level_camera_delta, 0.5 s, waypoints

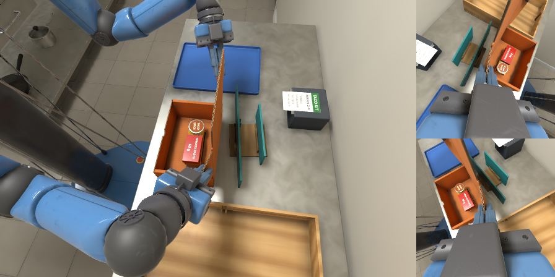R -27 458 154, 34 70 63, 88 0 -47, 6. L 14 458 451, 15 69 -71, -98 0 -21, 6. Base. Camera 1511, -3 88 47, 100 4 0

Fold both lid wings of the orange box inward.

R481502518500573497497 L476501488499428499497 B500500500
